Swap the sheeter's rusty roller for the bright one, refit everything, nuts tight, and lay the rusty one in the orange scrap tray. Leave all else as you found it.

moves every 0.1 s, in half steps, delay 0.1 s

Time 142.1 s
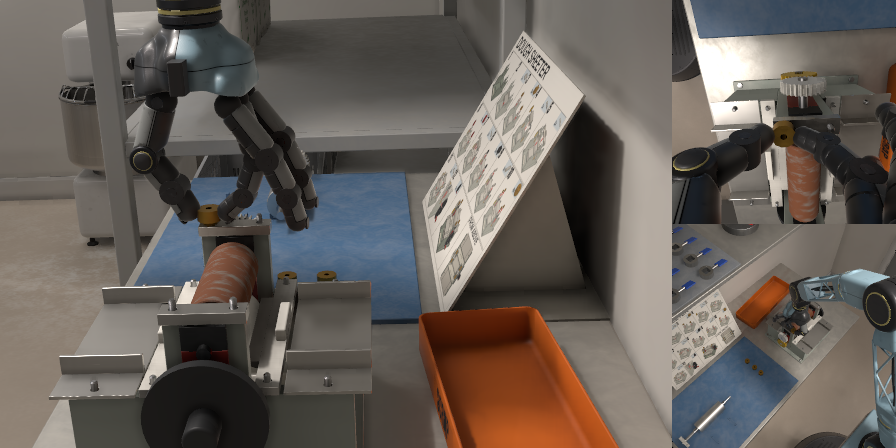C520 R464577480500600499600500494017t500478675i530595676m500519678r470595676e389426515

R498496504502402499500
R498496504500402500500
R498496504500402500500
R498496504500402500500
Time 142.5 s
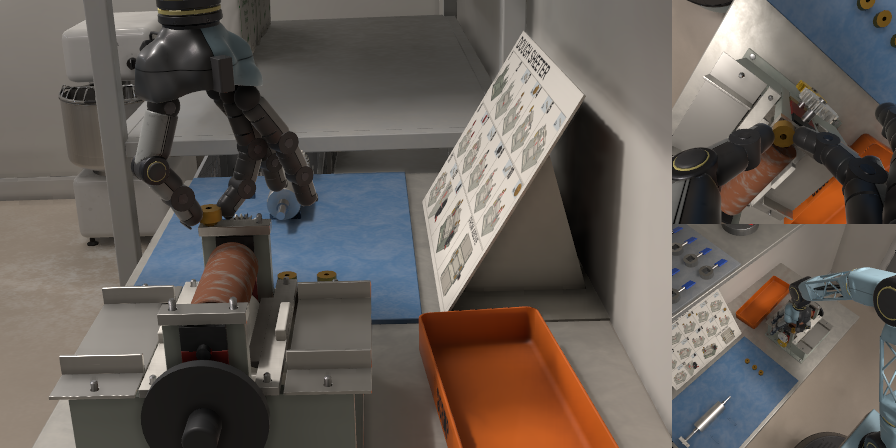C520 R464577480500600500579500562017t500478675i530595676m500518678r470595676e385426507

R497496503500404500500
R497494503500404500500
R497494503500402500500
R497496503498402501500
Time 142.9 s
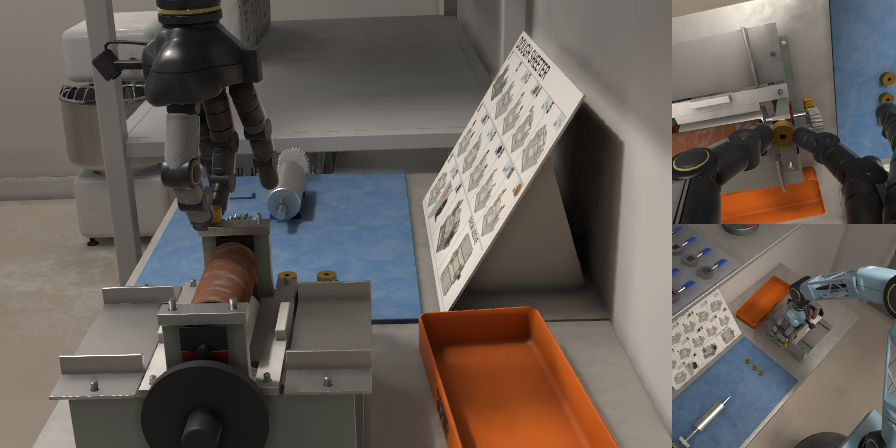C520 R464577481500600500519500598017t500478675i530595676m500518678r470595676e381428500

R497496503498402501500
R497494500500404500500e478512453
R497494500500404500500
R497496500500402500500
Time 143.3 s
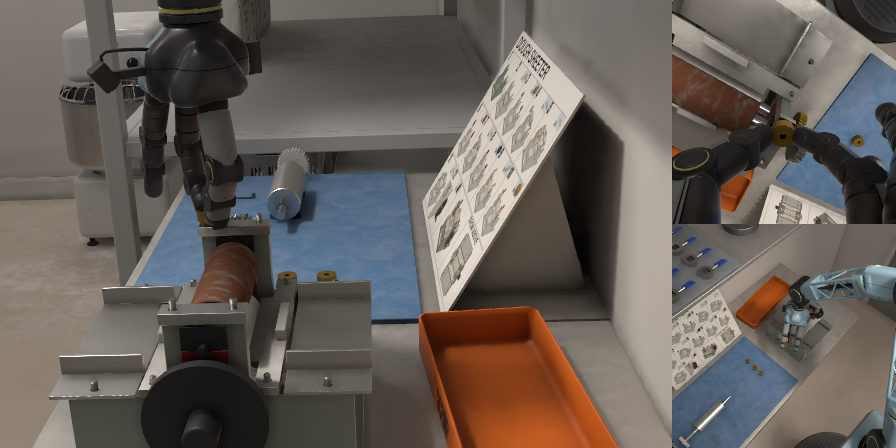C520 R464577481500600500449500586017t500478675i530595676m500518678r470595676e378430491

R497494500500402500500
R499494498500402500500
R499494498499414498500t500512496m500482493
R499494498499450498500t500503499m500495498
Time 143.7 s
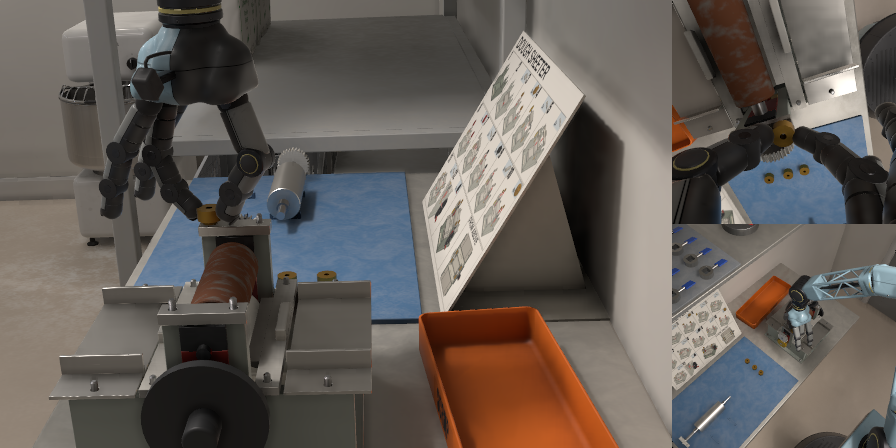C520 R464577481499600500405500531017t500478675i530595676m500518678r470595676e374434482

Rt500499500m500501500
R500496500
Rt500499500
Rm500500499
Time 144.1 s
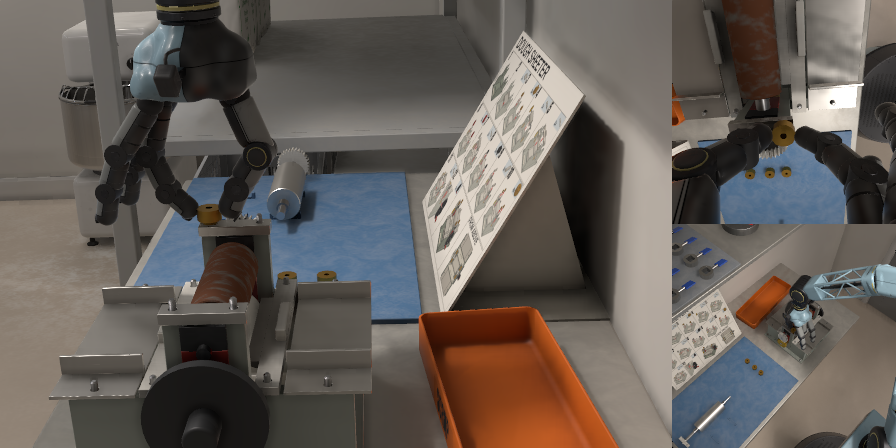C520 R464576481500600500402500518021t500476676i530595676m500521678r470595676e373435479

Rt500496499m500503499
Rt500494500i500512494m500507500r500512493
Rt500494500i500520489r500517491
Rt500497500i500520488m500504500r500517490
Ri500517488m500501500r500516489
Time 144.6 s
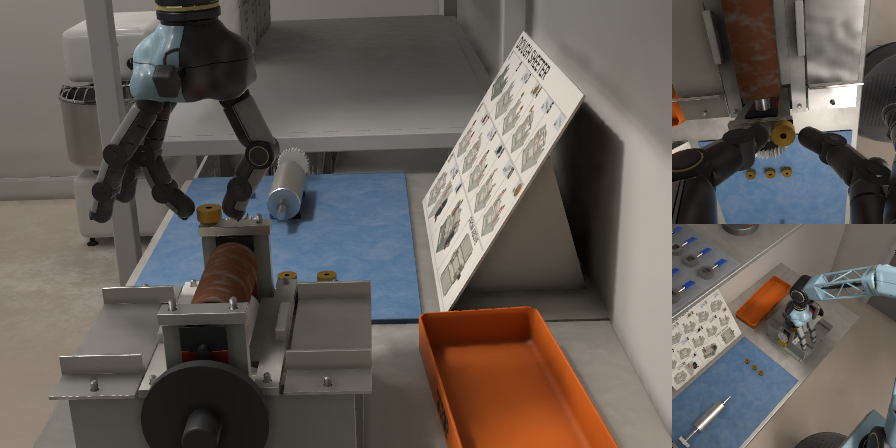C520 R464576481500600500402500518030t500472676i530604672m500526678r470603672e373435479

Rt500501500i500512491r500513490
Ri500509493r500511491
Rr500507494
hold
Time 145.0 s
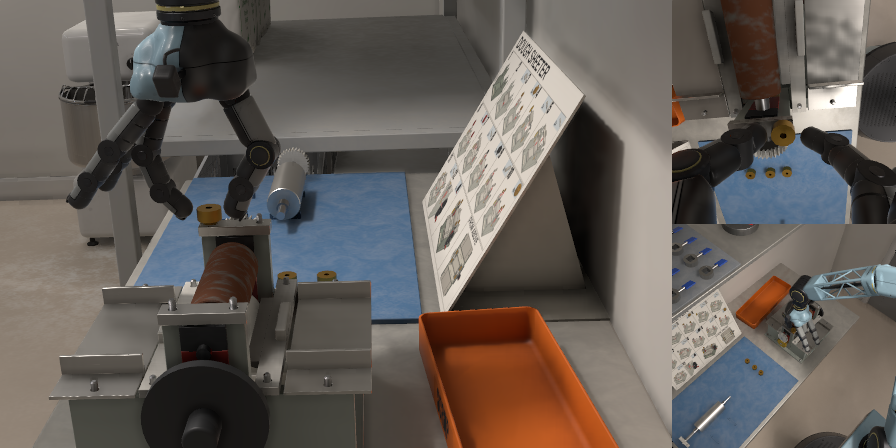C520 R464576481500600500402500518032t500471676i530623659m500527678r470621660e373435479

R500500500500512500500i500501499
R500500500501550502500
R500500500501584502500r500501500
R500500500500600500500
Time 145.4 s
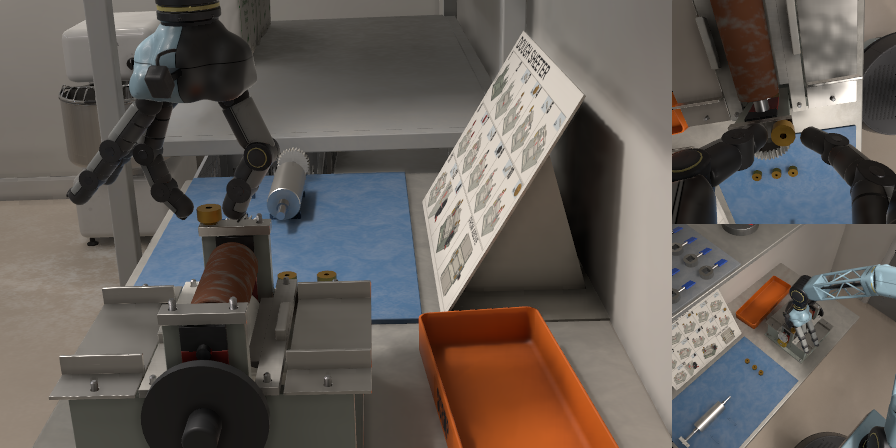C520 R464576481500600500406500533032t500472676i530623658m500527678r470624657e374434481

R500498500500602500500
R500498500500602500500
R500500500500600500500
R500500500500600500500
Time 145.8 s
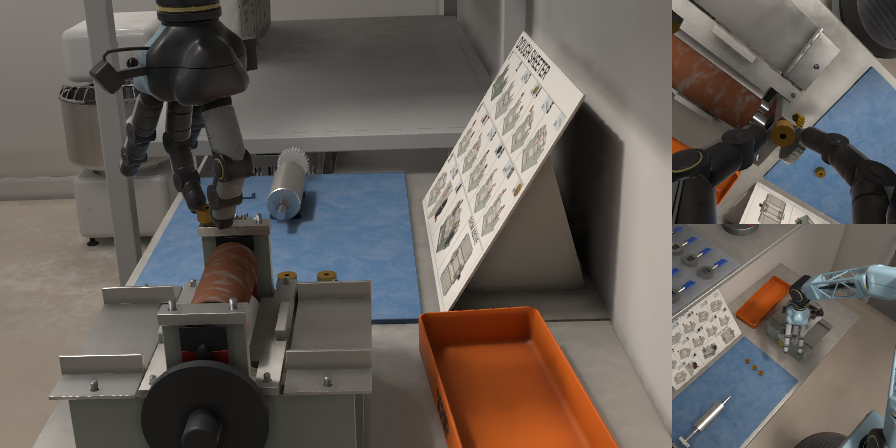C520 R464576481500600500453500588032t500472676i530623658m500527678r470625657e378430490

R498500501500600500500
R500498500500602500500
R500500500501602502500
R500500500501600502500
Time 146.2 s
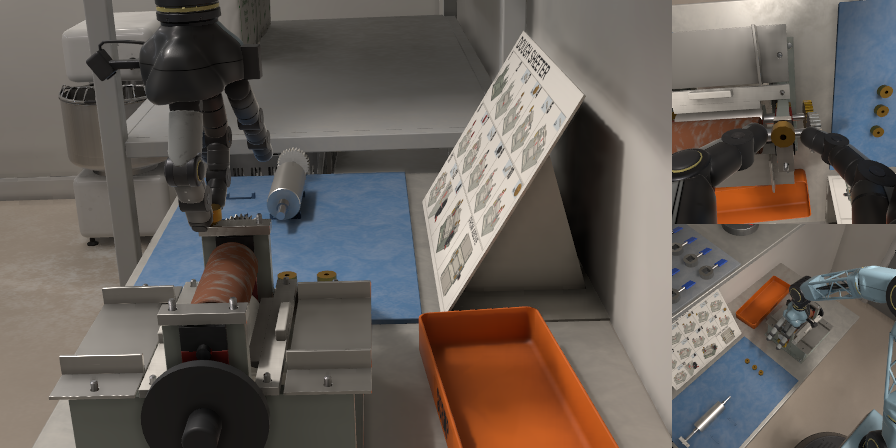C520 R464576481500600500526500597032t500472676i530623658m500527678r470625657e381427499

R500500500500600500500
R500498503500600500500
R500500503500600500500
R500500500501600502500
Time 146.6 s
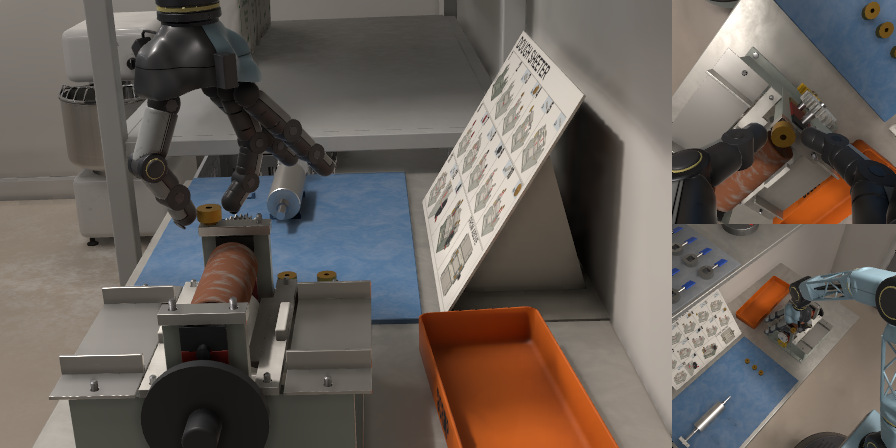C520 R464576481500600500584500554032t500472676i530623658m500527678r470625657e385426507

R500500500501602502500
R500500500500602500500
R500500500500600500500
R500500500500600500500
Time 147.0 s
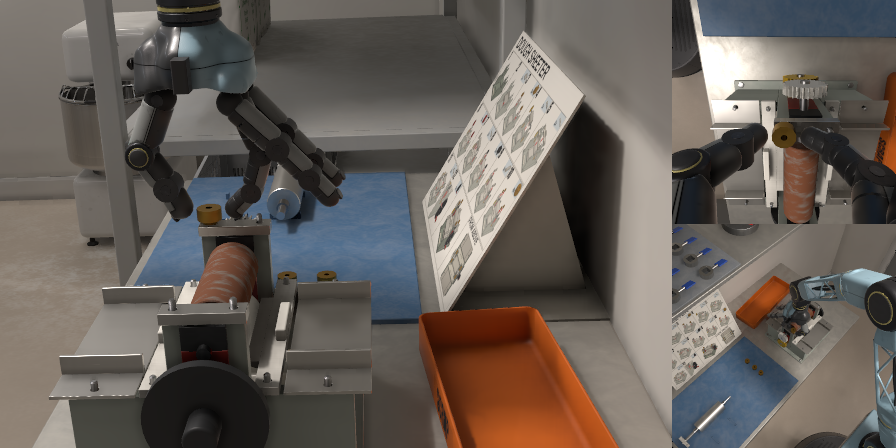C520 R464576481500600500598500481032t500472676i530623658m500527678r470625657e388426515

R500500500500600500500
R500500500501600502500
R500500500501600502500
R500502500500602500500
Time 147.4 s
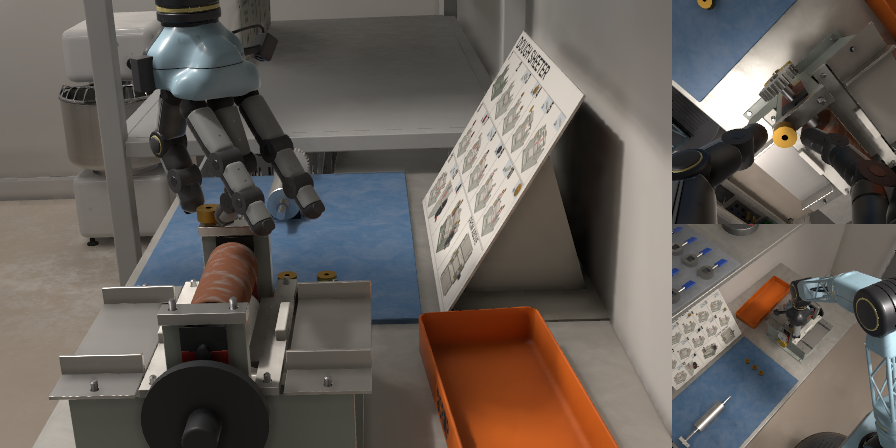C520 R464576481500600500560500420032t500472676i530623658m500527678r470625657e392426522

R500502503500602500500
R500500503501600502500
R500500500501600502500
R502500499498600501500
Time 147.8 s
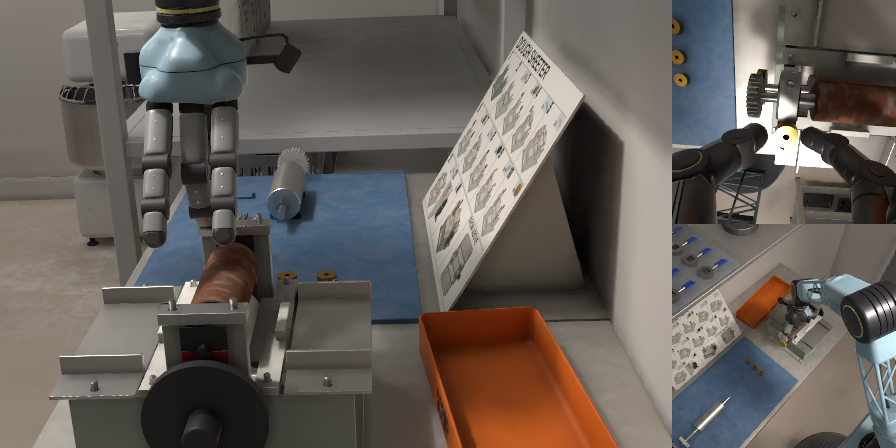C520 R464576481500600501489501401032t500472676i530623658m500527678r470625657e396427530

R500500500498600501500
R500500500500600500500
R500500500500602500500
R500500500501602502500
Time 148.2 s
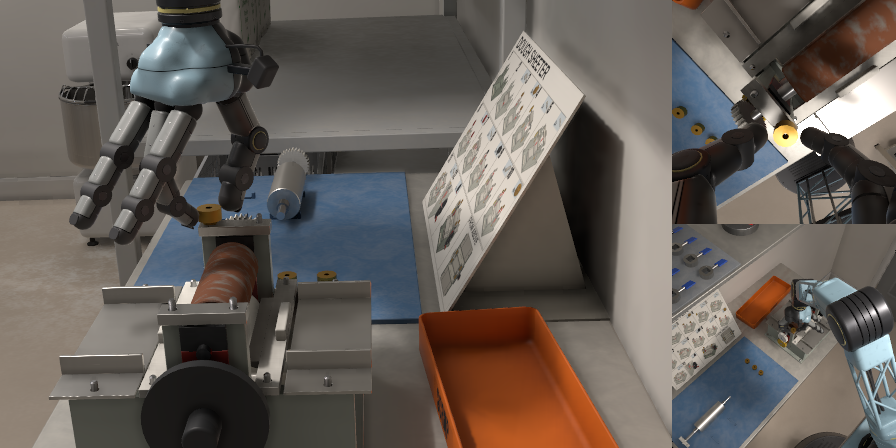C520 R464576481500600500425500434032t500472676i530623658m500527678r470625657e400429539

R501502502501600502500
R500502500501600502500
R500500500500574500500t500503500m500497500
R500500500500534500500t500504500m500495500
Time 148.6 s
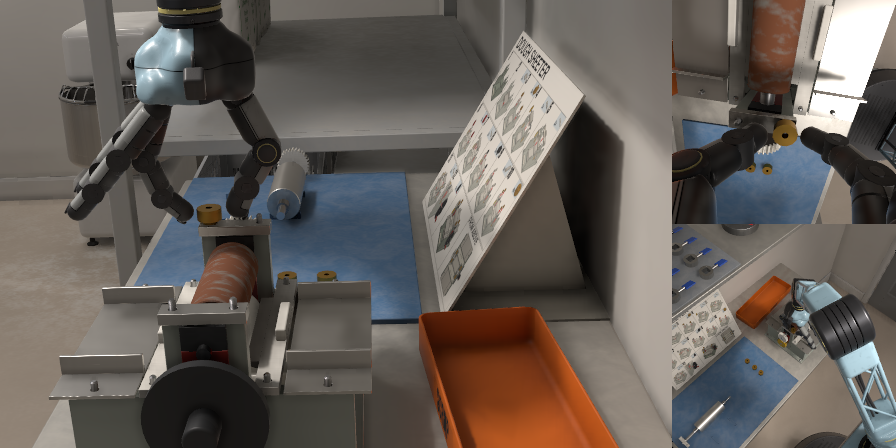C520 R464576481500600501400500503032t500472676i530623658m500527678r470625657e405433547

Rt500504500
Rt500504500m500495500
Rt500504500m500495500
Rt500504500
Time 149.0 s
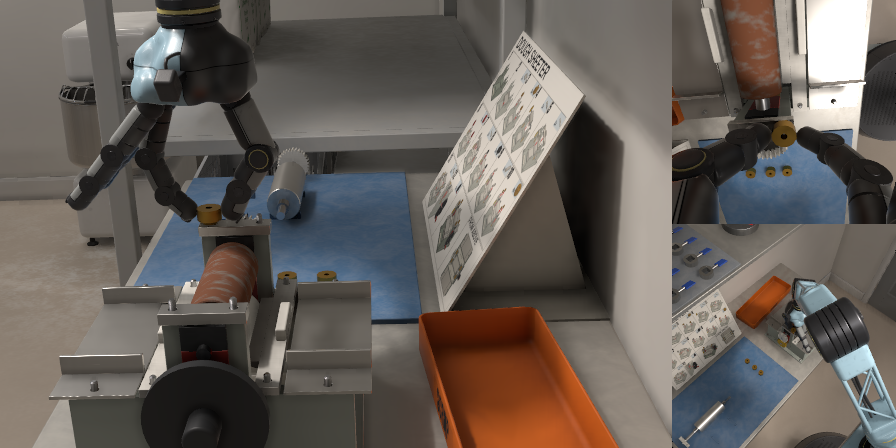C520 R464576481500600500402500519023t500475676i530623658m500522678r470625657e406434549

Rt500499500m500499500
Rt500506498i500499500m500489496r500498502
Rt500513495i500496503m500478491r500494505
Rt500519492i500492506m500471486r500493506
R500500500500476500500i500493506r500492506
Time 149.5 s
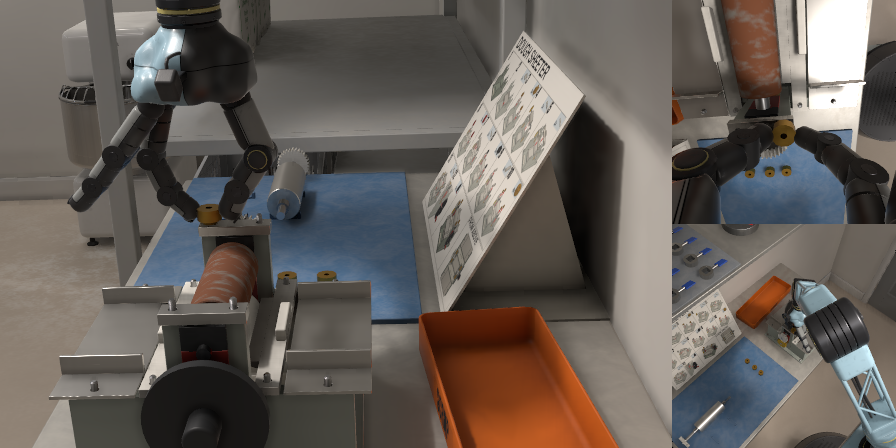C520 R464576481500600500402500518018t500478675i530619662m500519678r470623658e406434549

R500498500499434498500t500518493i500495504m500472487r500492506
R500498500499406498500i500497502r500492506
R500498500499398498500r500492505
R500498500500398500500r500492505
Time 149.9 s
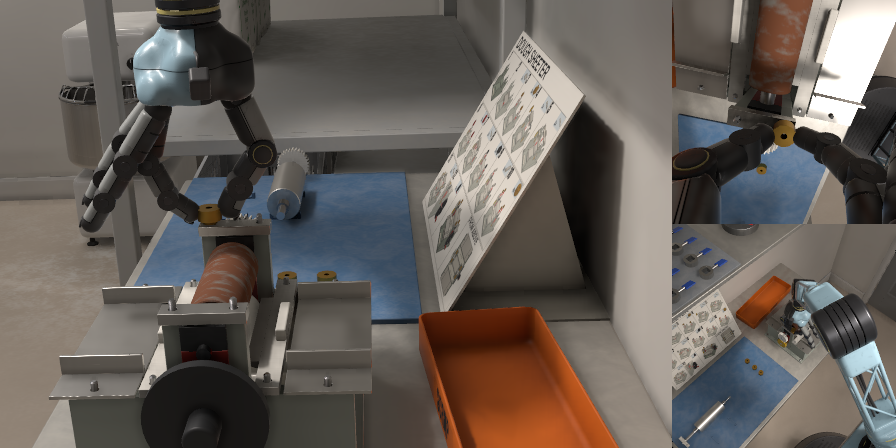C520 R463576481500600500402500478017t500479675i530611668m500519677r470614666e403432544

R500496500500400500500i500498501r500492505
R502498499499400498500i500497502r500492505
R501498502499398498500i500496502r500492505
R501496502500398497500
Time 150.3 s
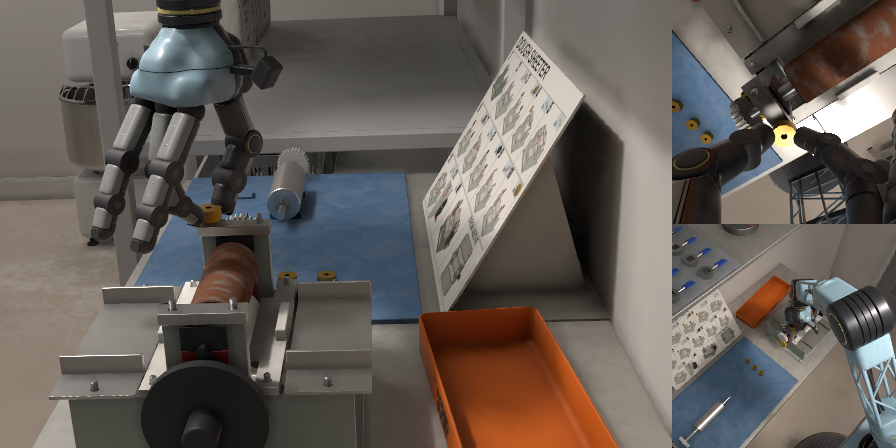C520 R463576481499600500443499418016t500479675i530607670m500519677r470604672e399429536

R503498500502400499500
R503496500500400500500i500496502r500499500
R501496502500398500500i500495503
R501496502502398499500
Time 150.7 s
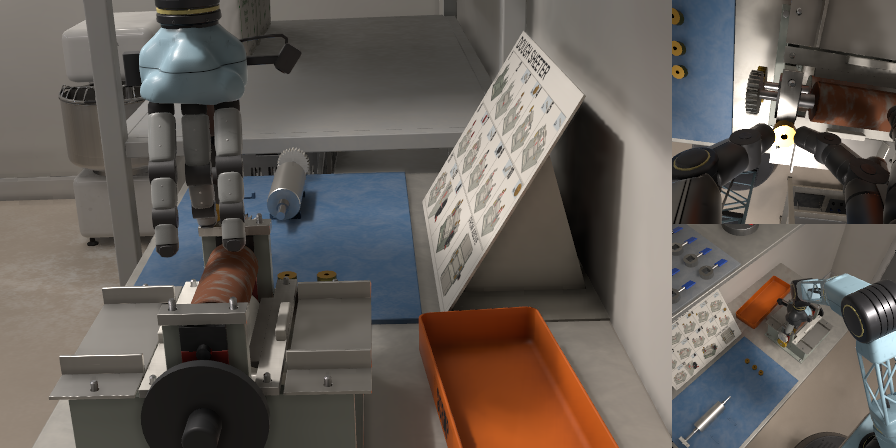C520 R463576480500600500514500401016t500479675i530604672m500519678r470599675e395427528

R501496502502398499500i500496502r500498501
R503496503500398500500
R503496503499400498500
R501496504500400500500
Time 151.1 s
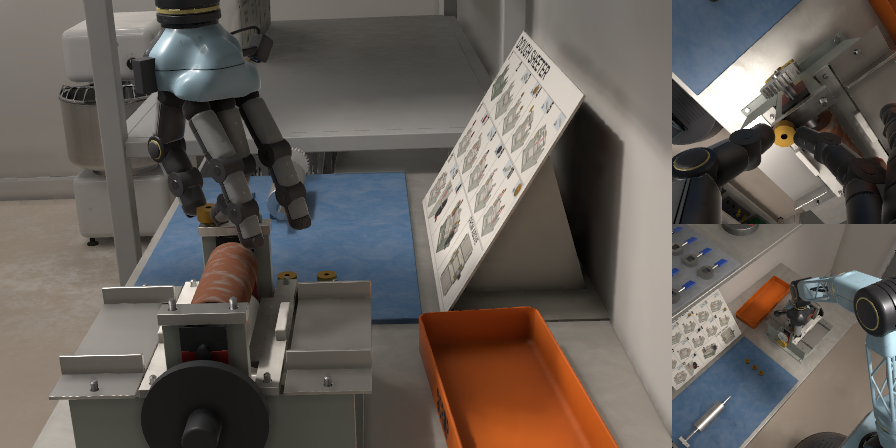C520 R463576480500600500578500438017t500479675i530598675m500519678r470597675e391426520

R500496503500398500500i500499500r500499500
R500496503500398500500e478500456
R500496503502398499500
R500496503500400500500i500498501r500499500
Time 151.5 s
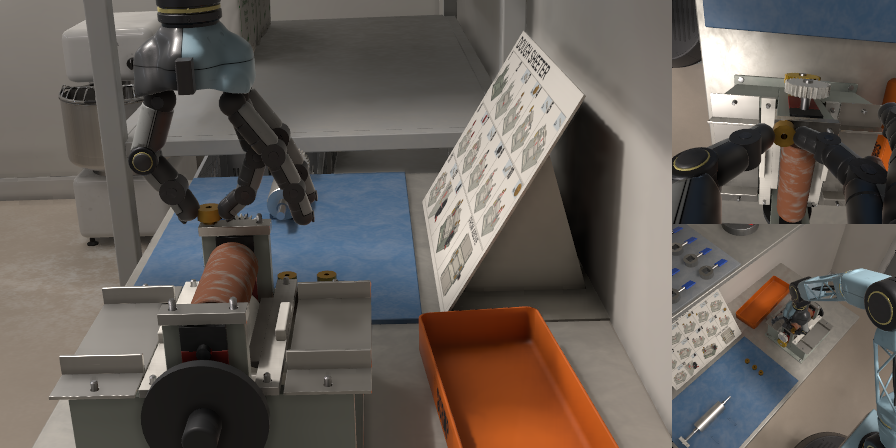C520 R464576480500600499600500507017t500479675i530597676m500519678r470596676e387426512

R498496504500400500500
R498496504500398500500
R497496503500398500500
R497496503500398500500
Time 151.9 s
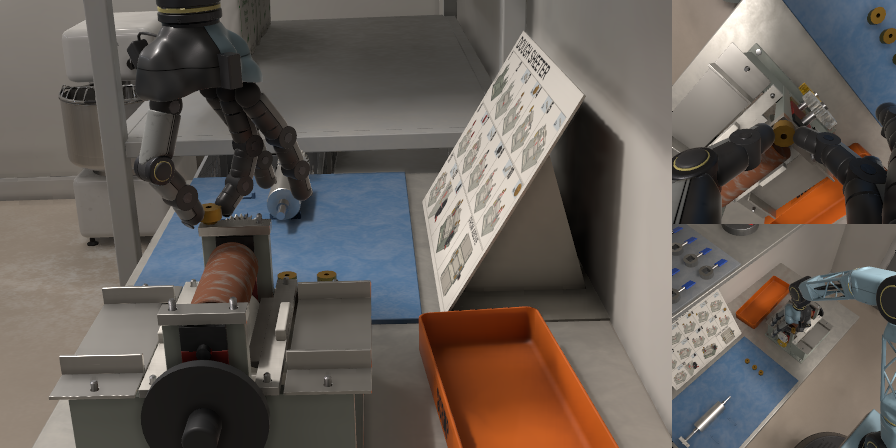C520 R464576480500600500568500573017t500479675i530595676m500519678r470594676e384427504

R497496503500400500500
R497496503500400500500
R496496501500398500500
R497496500500398500500
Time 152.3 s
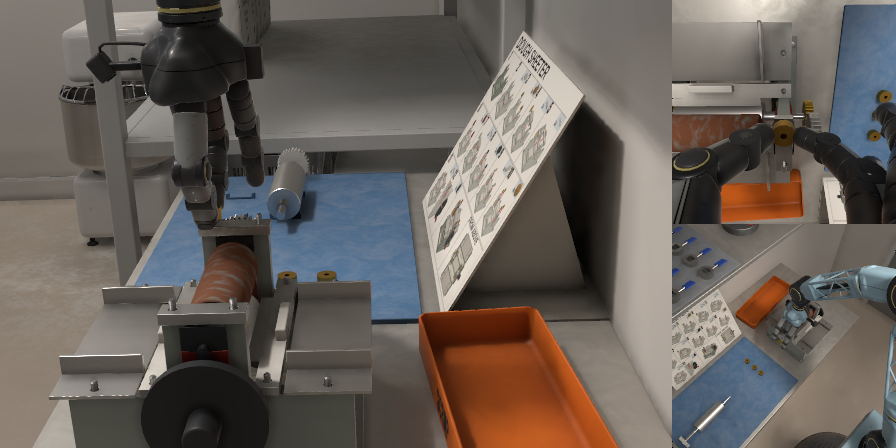C520 R464576481500600500501500600017t500479675i530595676m500519678r470594676e380428496

R497496500500400500500
R497496500498400501500
R496496498498398501500
R496496498500398500500
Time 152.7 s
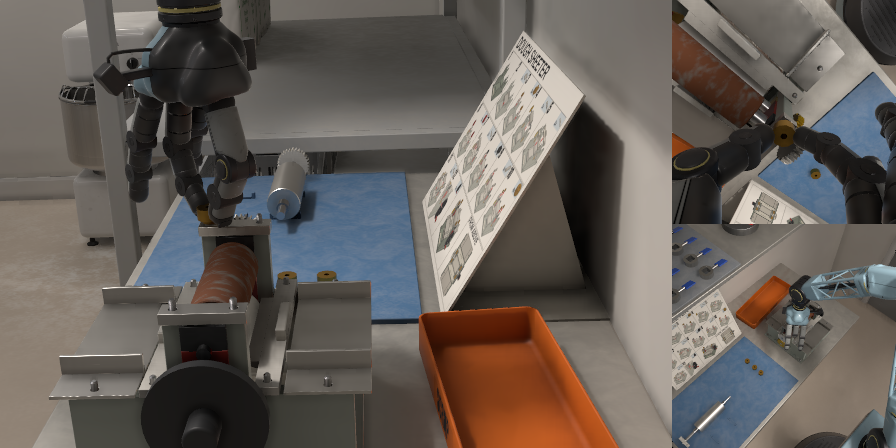C520 R464576481500600500432500574017t500479675i530595676m500519678r470594676e376431487

R497496497500406500500t500514495m500479491
R497496497500442500500t500505499m500493498
R499496498500478500500t500499500m500501500
hold
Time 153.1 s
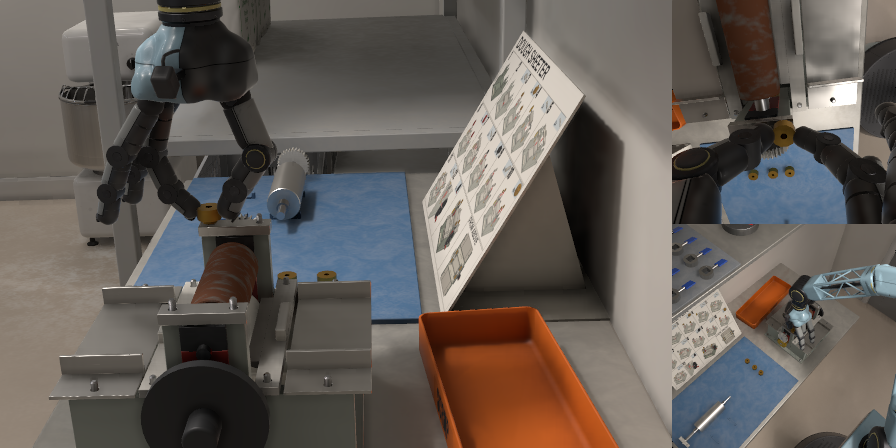C520 R464576481500600500402500520017t500478676i530595676m500519678r470594676e373435479

Rt500499499
Rm500500499
Rt500497500m500502500
Rt500494500i500510495m500506500r500510495
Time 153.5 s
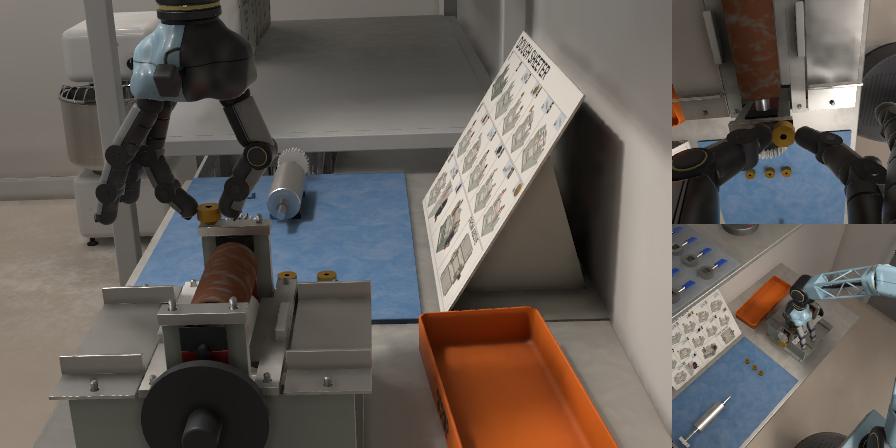C520 R464576481500600500402500518021t500476675i530595676m500521678r470594676e373435479

Rt500494500i500517491r500517491
Rt500497500i500523486r500517491
Ri500519487r500516490
Ri500513490r500514489
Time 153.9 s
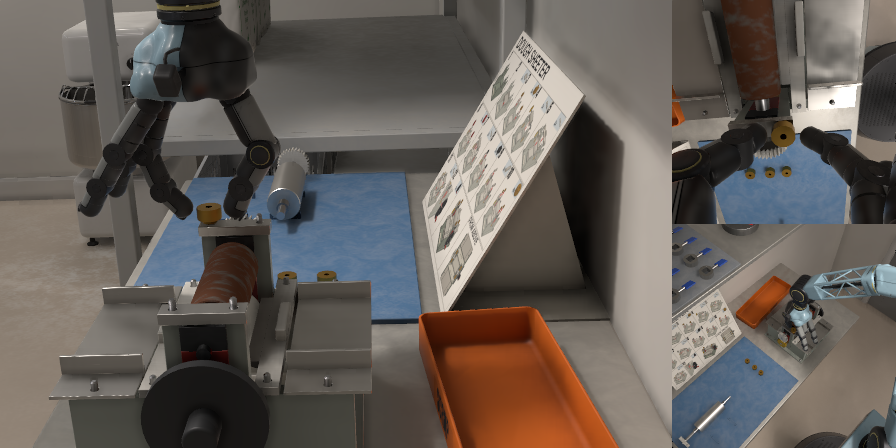C520 R464576481500600500402500518032t500471676i530614666m500526678r470611668e373435479

Rr500511491
Ri500504496r500508494
hold
R500500500500508500500i500503497
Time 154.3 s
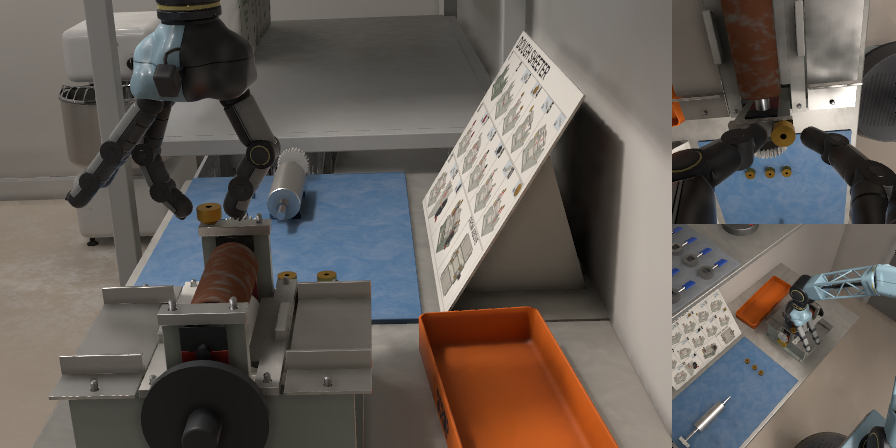C520 R464576481500600500402500518032t500471676i530622660m500527678r470624658e373435479

R500500500500542500500i500503497
R500500500500578500500i500503497
R500498500500598500500i500503497
R500498500500602500500
